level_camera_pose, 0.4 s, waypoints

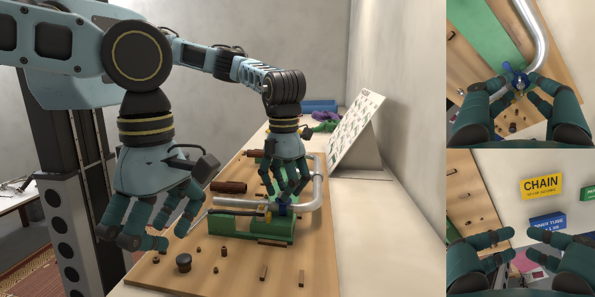R -88 201 300, -1 100 0, -55 0 -84, 15, tips 19 -15 109, 19 16 109, -19 15 109, -19 -15 109. L 118 256 561, 0 100 0, 59 0 -81, 20, tips 19 19 131, 19 -18 131, -19 -18 131, -19 19 131. Base. Camera 364, -2 26 96, 100 6 0
R478550325499600500445500416015t500500500i500500500m500500500r500500500 L529564390500600500559500419020t500500500i500500500m500500500r500500500 B500500500

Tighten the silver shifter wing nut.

Rm500499499 L529564390500600500559500419008t500494500i500508500m500508500r500494500
